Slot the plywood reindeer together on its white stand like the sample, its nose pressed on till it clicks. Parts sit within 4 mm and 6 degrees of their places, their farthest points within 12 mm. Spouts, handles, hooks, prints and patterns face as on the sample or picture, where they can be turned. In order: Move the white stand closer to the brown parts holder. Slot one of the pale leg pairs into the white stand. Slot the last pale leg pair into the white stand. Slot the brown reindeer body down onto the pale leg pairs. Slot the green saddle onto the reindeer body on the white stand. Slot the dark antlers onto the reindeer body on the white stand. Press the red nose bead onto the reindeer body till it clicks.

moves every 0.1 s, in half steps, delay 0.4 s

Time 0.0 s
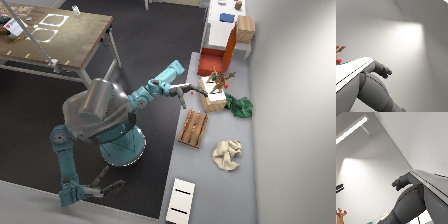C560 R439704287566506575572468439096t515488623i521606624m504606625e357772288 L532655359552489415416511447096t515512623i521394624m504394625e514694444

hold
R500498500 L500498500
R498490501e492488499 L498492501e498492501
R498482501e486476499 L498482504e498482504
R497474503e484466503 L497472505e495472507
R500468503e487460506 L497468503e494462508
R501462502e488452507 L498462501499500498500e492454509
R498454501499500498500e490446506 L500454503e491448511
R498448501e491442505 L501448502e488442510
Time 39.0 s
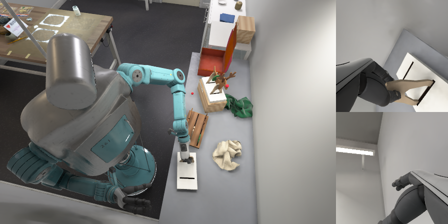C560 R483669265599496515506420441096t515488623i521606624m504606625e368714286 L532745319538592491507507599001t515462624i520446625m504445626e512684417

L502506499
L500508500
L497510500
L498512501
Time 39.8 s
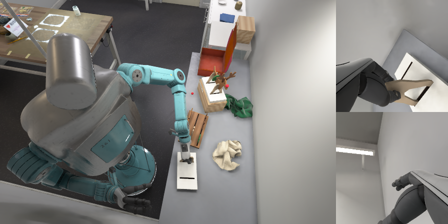C560 R483669265599496515506420441096t515488623i521606624m504606625e368714286 L533748319536593490507508599001t514461624i520446625m504445626e512684416

hold
hold
hold
hold
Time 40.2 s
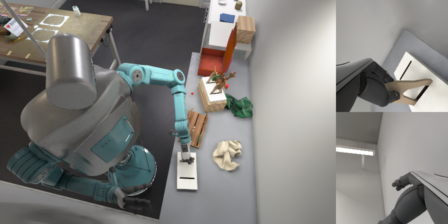C560 R483669265599496515506420441096t515488623i521606624m504606625e368714286 L533749319536593491507507599001t513461624i520446625m505445626e512685416

hold
L497490500
L497484500
hold
L500496500
Lt505483494i500511496m500506497
hold
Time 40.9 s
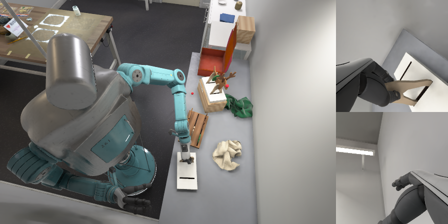C560 R483669265599496515506420441096t515488623i521606624m504606625e368714286 L532747319536593491507507599001t514461624i520446625m505445626e512684416

L500500500500500497500
L494502499500500487500
L488502502499498480500
L491502502498498486500
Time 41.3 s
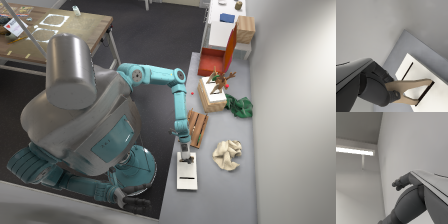C560 R483669265599496515506420441096t515488623i521606624m504606625e368714286 L532746319536593491507507599001t514461624i520446626m504445626e512684416

hold
hold
L500500500
hold
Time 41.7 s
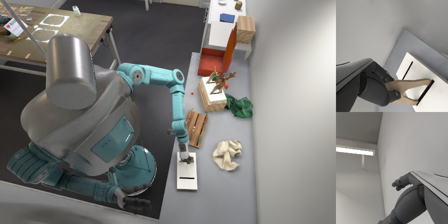C560 R483669265599496515506420441096t515488623i521606624m504606625e368714286 L531746319544589491507507599001t515461624i520445626m504445626e509687417

L498500501500502500500
L498502504503506503500
L500504503501506504500
L503506500
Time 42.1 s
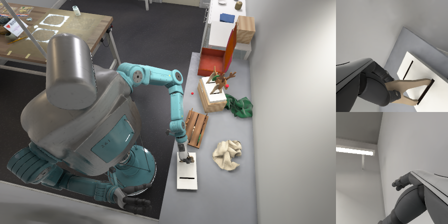C560 R483669265599496515506420441096t515488623i521606624m504606625e368714286 L531746319545589490507507599001t515461624i520445626m504445626e509687417

L502506499
L500506497
L500508497
L500510500
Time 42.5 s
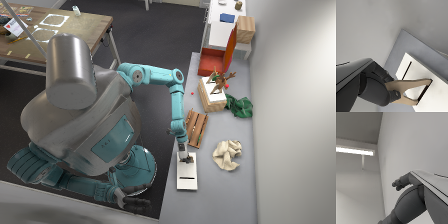C560 R483669265599496515506420441096t515488623i521606624m504606625e368714286 L531747319543590489510507599001t515461624i520445626m504445626e510686417

L498512501
L498512501
L500512500
L500512500
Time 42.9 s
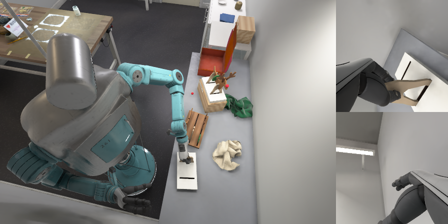C560 R483669265599496515506420441096t515488623i521606624m504606625e368714286 L531749319543590489510507599001t515461624i520446626m504445626e510686417

L498512501
L500512503
L500514503
L500500500500500500500
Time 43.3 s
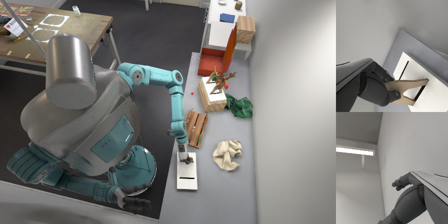C560 R483669265599496515506420441096t515488623i521606624m504606625e368714286 L531751319543589489510507599001t514461624i520446626m504445626e509687416

L501500502501500502500
hold
hold
L500502500
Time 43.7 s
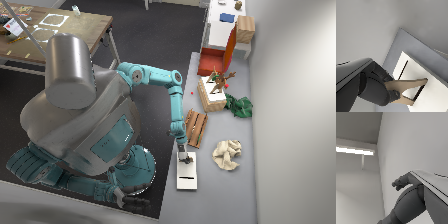C560 R483669265599496515506420441096t515488623i521606624m504606625e368714286 L531751319544589489510507599001t514461624i520446626m504446626e509688417

hold
Lt503485494
L500500500t501493498i500505498m500502499
L501498502t500501500i500499500m500499500
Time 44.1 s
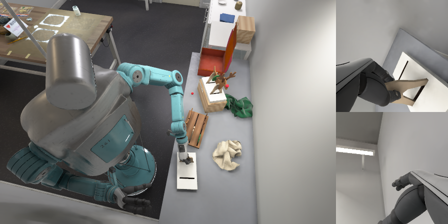C560 R483669265599496515506420441096t515488623i521606624m504606625e368714286 L531751319543590489510507599001t515462624i520446626m504446626e509687417

L501496502
L500496500t500501500i500498500m500498500
L500496500t500502500i500498500m500498500
L500496500t500504500i500496500m500496500
L500496500t501506500i500494500m500494500
Lt501504500
Li501497500
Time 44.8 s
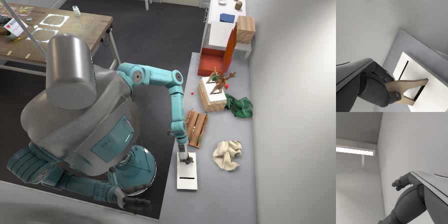C560 R483669265599496515506420441096t515488623i521606624m504606625e368714286 L531750319543590489510507599005t514464625i520443626m504444626e509687417

hold
hold
L500484500
L500462500
